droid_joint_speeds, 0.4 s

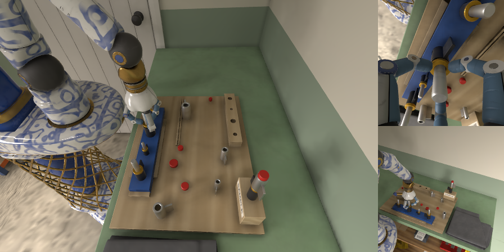R joints 31 8 20 134 -4 38 -8, 361 -66 941, 0 0 -100, 100 0 0, 27, tips 0 -23 133, 18 11 133, -18 9 133. Torso joints 535. Base. Camera 532 -466 1402, -6 64 -76, 100 4 -4

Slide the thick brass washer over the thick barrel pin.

[-0.01, 0.03, 0.00, 0.01, -0.02, -0.03, 0.02, 0.79, 0.000, -0.023, 0.009, 0.027, 0.017, 0.015, -0.026, 0.015, 0.014, 0.000, 0.000, 0.000, 0.000]
